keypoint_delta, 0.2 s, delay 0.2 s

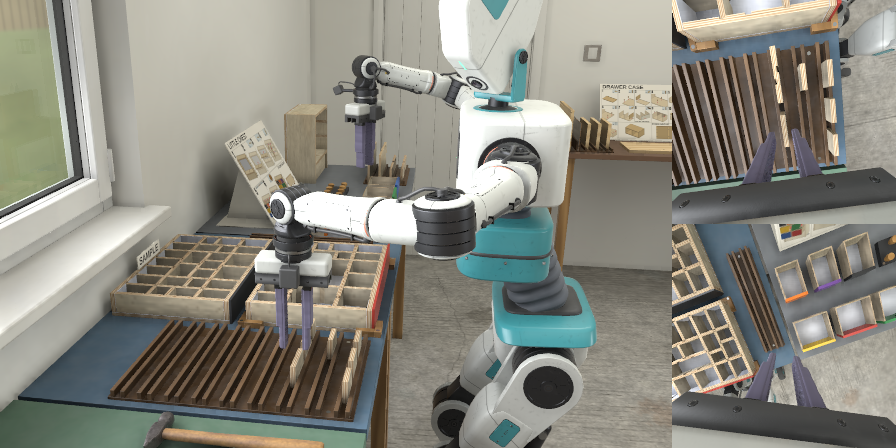R 81 428 1831, 0 100 0, 61 0 80, 30. L -74 587 1090, 0 100 0, 99 0 -15, 30. Base. Camera 666, 0 32 95, 100 0 0

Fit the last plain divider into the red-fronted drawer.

R501499500500501499500501500 L501503500
